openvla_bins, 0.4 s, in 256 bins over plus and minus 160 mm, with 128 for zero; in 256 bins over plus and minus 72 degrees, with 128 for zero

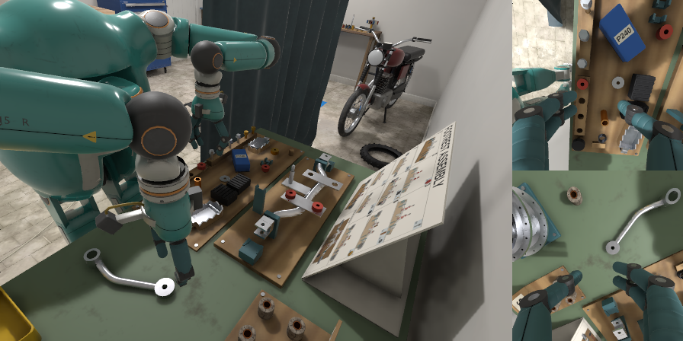R -126 142 435, -9 81 58, -51 -54 67, 43, tips 0 -31 146, 12 29 146, -12 29 147. L -131 -66 770, -8 82 57, 87 34 -36, 58, tips 0 38 145, 12 -37 147, -12 -38 147. Base. Camera 1346, 9 -81 -57

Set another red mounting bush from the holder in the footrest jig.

128 128 128 128 128 128 87 128 128 128 128 128 128 128 128 128 119 137 141 128 132 131 117 128 128 128 128 128 128 128 128 128 128 128 128
